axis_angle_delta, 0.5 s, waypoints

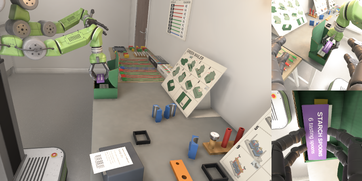R 500 -9 947, 11 0 -99, 99 0 11, 38, tips 18 -27 146, 18 26 146, -18 27 146, -18 -27 146. L 482 270 1176, 44 -84 -32, -86 -50 14, 120, tips 18 68 147, 18 -68 147, -18 -68 147, -18 68 147. Base. Camera 501 -1075 1353, 18 89 -41, 98 -17 7

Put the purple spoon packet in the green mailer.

right position: 2.3 0.4 -5.1; rotation: 0.03 1.00 -0.01 6.1; gripper: 2.3; thumb: 0.0 1.1 -0.3; index: 0.0 -1.7 -0.5; middle: 0.0 -1.7 -0.5; ring: 0.0 1.7 -0.4
left position: 0.0 0.0 0.0; rotation: -0.25 -0.36 -0.90 0.1; gripper: 12.1; thumb: 0.0 0.0 0.0; index: 0.0 0.0 0.0; middle: 0.0 0.0 0.0; ring: 0.0 0.0 0.0
base: 0.0 0.0 0.0
